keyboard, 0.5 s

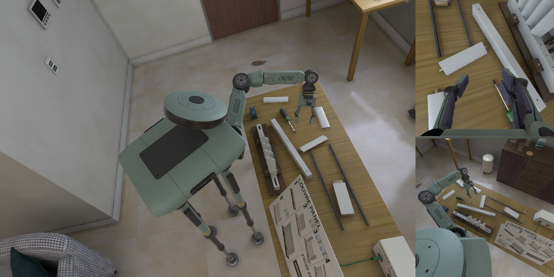R 220 1267 942, -22 82 -53, -97 -15 18, 66. Base. Camera 2170, -21 79 58, 97 26 0

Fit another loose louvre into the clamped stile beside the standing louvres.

> d93 f21 w53 i24 q8 l7
